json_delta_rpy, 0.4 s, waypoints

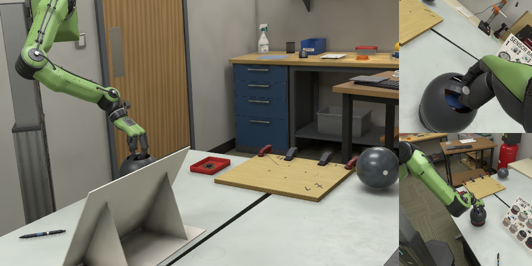R 287 -483 905, 1 -2 -100, 62 -78 2, 18, tips 14 30 124, 23 62 125, 6 64 125, -10 43 56. Base. Camera 133 -2298 1446, 20 95 -25, 97 -22 -5

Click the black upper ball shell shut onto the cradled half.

{"arm": {"position": {"x": -0.1, "y": 0.3, "z": -16.9}, "rotation": {"roll": 0.0, "pitch": 0.1, "yaw": -0.1}, "grip": 0.03, "thumb": {"thumb_x": 3.0, "thumb_y": 30.9, "thumb_z": -12.9}, "index": {"index_x": -1.4, "index_y": -17.6, "index_z": -7.2}, "middle": {"middle_x": -0.8, "middle_y": -15.9, "middle_z": -7.6}, "ring": {"ring_x": 0.0, "ring_y": 0.1, "ring_z": 0.0}}, "base": {"forward": 0.0, "left": -0.3, "turn_left": 0.0}}
